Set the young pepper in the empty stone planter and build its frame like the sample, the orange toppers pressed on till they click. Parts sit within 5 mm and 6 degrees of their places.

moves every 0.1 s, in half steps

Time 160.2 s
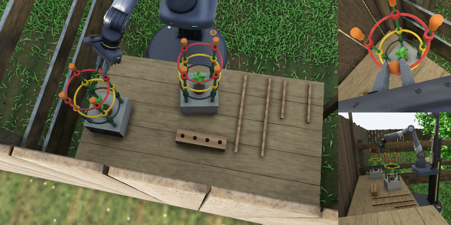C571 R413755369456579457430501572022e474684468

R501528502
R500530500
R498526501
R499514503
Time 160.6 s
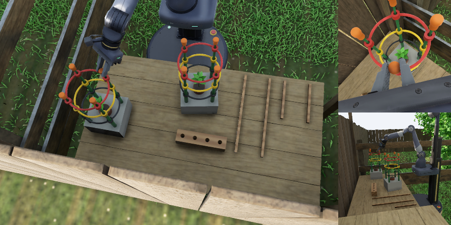C571 R413755369456579456430501572022e474684467

R499502503
R498494501
R498488501
R501488502
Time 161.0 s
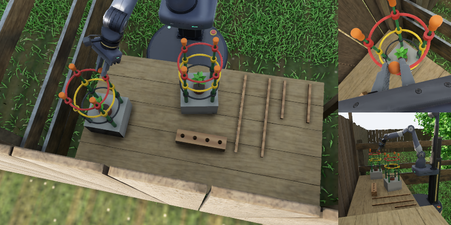C571 R413754369457580458430500572022e474684468

hold
hold
hold
R502504504
R502508504
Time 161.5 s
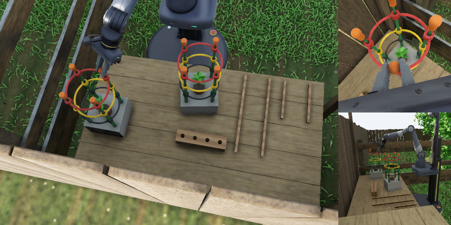C571 R413755369457580458430500572022e474684468

R499506503502500499500
R499502503
hold
hold
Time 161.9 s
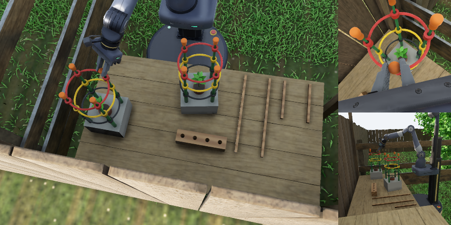C571 R413755369457580458430500572022e474684467

hold
R501500502500500500522
hold
hold
hold
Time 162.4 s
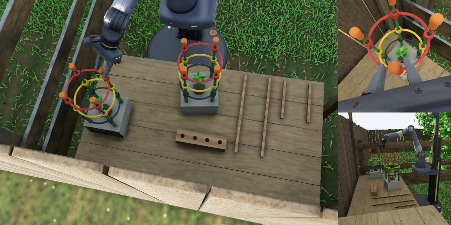C571 R413755369457580458430500572043e474684468

hold
hold
R501494502
R506476508
R512454512
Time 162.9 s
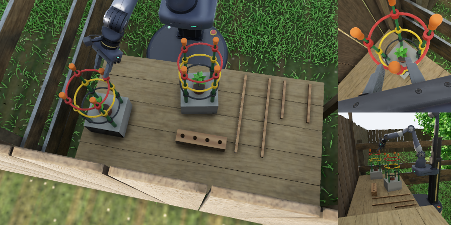C571 R413755370457580458430500572044e475684468

R512434512
R508428508
R504432505
R501444502
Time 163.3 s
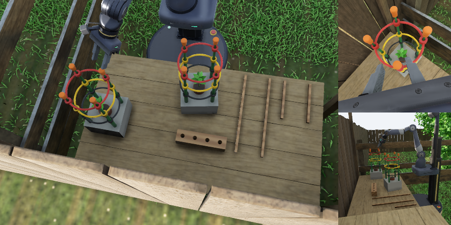C571 R415739372457580458430500572044e477682472

R498468501
hold
R501500502
R501500502
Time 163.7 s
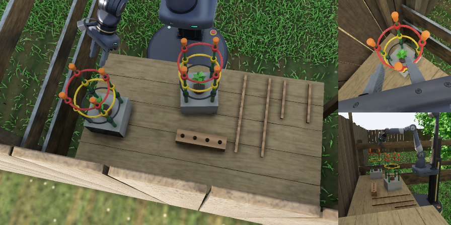C571 R415735371457580458430500572044e477682473

hold
hold
hold
hold
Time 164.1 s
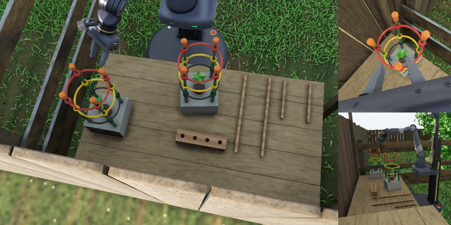C571 R415735371457580458430500572044e477682473

hold
hold
hold
hold
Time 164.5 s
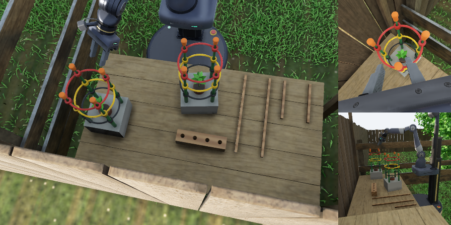C571 R415735371457580458430500572044e477682473

done
